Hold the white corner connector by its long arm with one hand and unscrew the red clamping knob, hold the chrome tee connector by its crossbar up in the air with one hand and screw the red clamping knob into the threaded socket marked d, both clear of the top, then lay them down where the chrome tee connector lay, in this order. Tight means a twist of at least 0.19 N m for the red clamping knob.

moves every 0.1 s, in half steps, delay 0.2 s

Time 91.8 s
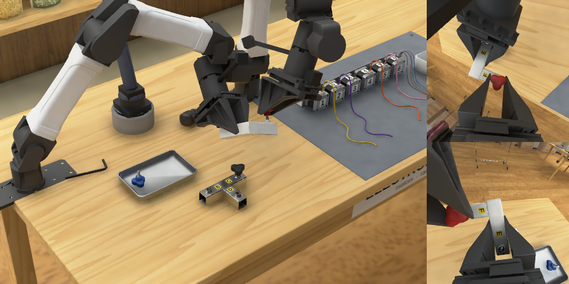C537 R515712537525547415421459454025 L526706547468587461554550567029

L500490497489408582500
L501492499488416574500
L501494499489436558500
L500496500494464536511
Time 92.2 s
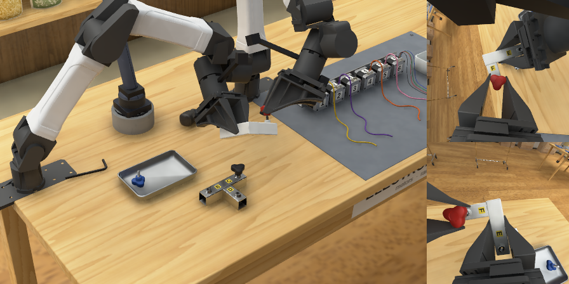C537 R515712537525547415421459454025 L526704546461561432471563573029

L496498502499504501500
L494502503502536469500
L493502502505566442500
L497502503509584426500
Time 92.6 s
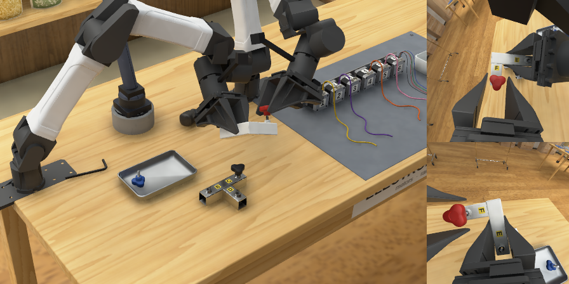C537 R515712537525547415421459454025 L526704546463554424451558565040

L497504503511596418500
L497510506513596416500
L499510507514592420500
L502508507513584427500
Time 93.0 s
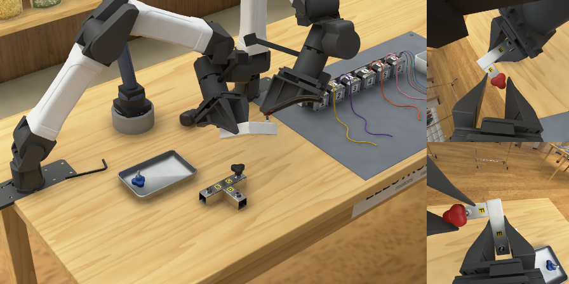C537 R515712537525547415421459454025 L525704546461578450527561575040

L503504503509564443500
L503504503506538464485
L499500501501502499500
L496498499497466533500
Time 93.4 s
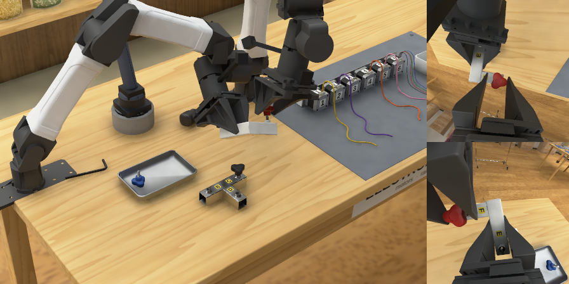C537 R515712537525547415421459454025 L526706547481594472581531549040

L490494496491434560500
L488492495487414578500
L491490495488406587500
L494490495488406587500
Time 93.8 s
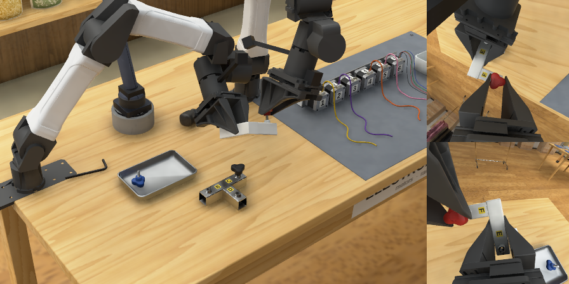C537 R515712537525547415421460454025 L526706547469587462555549568027

L497488494487408584500
L498488496487416575500
L500490497489436558500
L500492497491462536513
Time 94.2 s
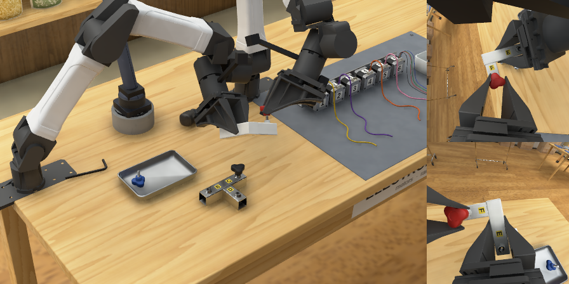C537 R515712537525547415421459454025 L526705546461562432472562573027

L497494500496502502500
L496498502502538469500
L493502502506568443500
L497504503509584426500
